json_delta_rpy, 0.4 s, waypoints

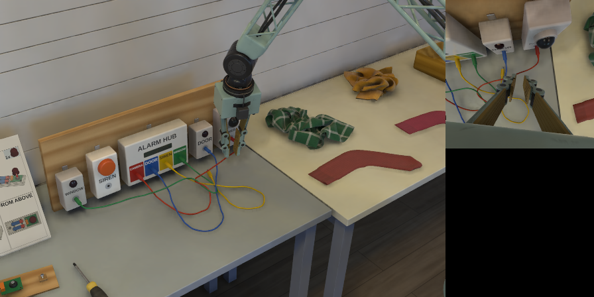R 327 -785 102, -5 -17 -98, -95 31 0, 23. Camera 1257 413 1127, -50 -66 -56, -80 59 1

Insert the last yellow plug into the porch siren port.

{"arm": {"position": {"x": 17.5, "y": 27.3, "z": -29.5}, "rotation": {"roll": 0.1, "pitch": 0.2, "yaw": 0.7}}}
